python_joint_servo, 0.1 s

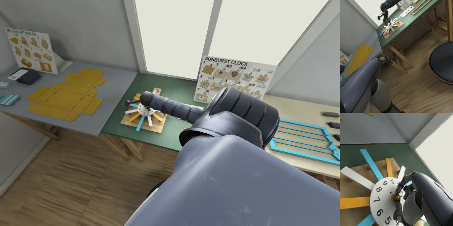R joints 6 32 -13 100 2 -76 59, 510 -375 47, 1 0 -100, 76 -65 1, 8, tips 8 31 107, 19 63 109, 6 45 63, -10 43 56, -22 42 51. L joints -46 56 51 122 103 -85 -63, 284 400 232, 0 0 -100, -35 94 0, 96, tips 15 29 113, 21 -122 113, 4 -123 115, -12 -123 111, -29 -118 91. Torso joints 789. Base. Head -54 55. Camera 93 -57 699, 34 -46 -82, -81 -59 0
right.servo_j([0.103, 0.564, -0.235, 1.739, 0.027, -1.330, 1.033])
right.gripper.move(0.008)
right.move_thumb(0.008, 0.031, 0.107)
right.move_index(0.019, 0.063, 0.109)
right.move_middle(0.006, 0.045, 0.063)
right.move_ring(-0.010, 0.043, 0.056)
right.move_little(-0.022, 0.042, 0.051)
left.servo_j([-0.796, 0.976, 0.885, 2.133, 1.804, -1.488, -1.098])
left.gripper.move(0.096)
left.move_thumb(0.015, 0.029, 0.113)
left.move_index(0.021, -0.122, 0.113)
left.move_middle(0.004, -0.123, 0.115)
left.move_ring(-0.012, -0.123, 0.111)
left.move_little(-0.029, -0.118, 0.091)
torso.move(0.789)
base.move(0.000, 0.000, 0.000)
head.move(-0.939, 0.960)

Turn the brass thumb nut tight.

right.servo_j([0.108, 0.543, -0.231, 1.731, -0.006, -1.360, 1.069])
right.gripper.move(0.000)
right.move_thumb(0.025, 0.055, 0.090)
right.move_index(0.023, 0.039, 0.092)
right.move_little(-0.021, 0.041, 0.051)
left.servo_j([-0.796, 0.976, 0.887, 2.136, 1.804, -1.488, -1.096])
left.move_middle(0.004, -0.123, 0.114)
left.move_little(-0.029, -0.120, 0.090)
head.move(-0.937, 0.959)
